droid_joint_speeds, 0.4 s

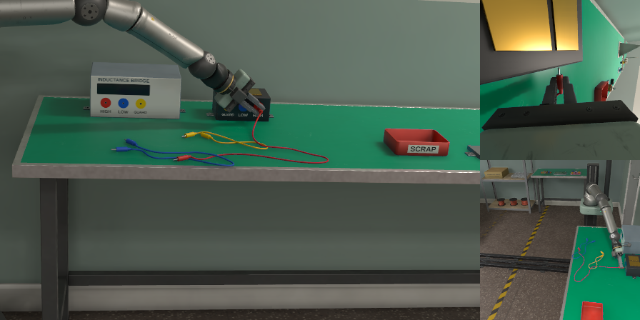R joints -13 80 10 44 -56 6 -33, 886 249 48, 77 21 -60, 61 0 79, 11. Torso joints 522. Base. Camera 511 -1925 666, 14 93 -33, 99 -13 7

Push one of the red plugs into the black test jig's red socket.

[-0.03, 0.03, 0.03, -0.07, 0.01, 0.05, -0.02, 1.00, 0.000, 0.000, 0.000, 0.000]
